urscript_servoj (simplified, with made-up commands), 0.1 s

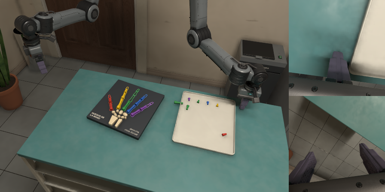R joints 29 3 0 79 9 -108 22, 584 -276 187, 0 1 -100, 52 85 0, 94. L joints 5 7 61 81 61 -89 73, 176 628 22, 0 0 -100, 26 -97 0, 0. Torso joints 574. Base. Camera 1099 608 892, -60 -36 -72, -51 86 0
right: servoj([0.5042, 0.0469, -0.0032, 1.3752, 0.1565, -1.8833, 0.3786])
right: rq_move(0)
left: servoj([0.0799, 0.1216, 1.0687, 1.4178, 1.0622, -1.5601, 1.2667])
left: rq_move(255)
set_torso([0.574])
set_base([0.000, 0.000, 0.0000])

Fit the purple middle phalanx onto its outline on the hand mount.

right: servoj([0.5045, 0.0469, -0.0035, 1.3759, 0.1566, -1.8843, 0.3788])
left: servoj([0.0733, 0.1271, 1.0590, 1.4227, 1.0678, -1.5705, 1.2700])
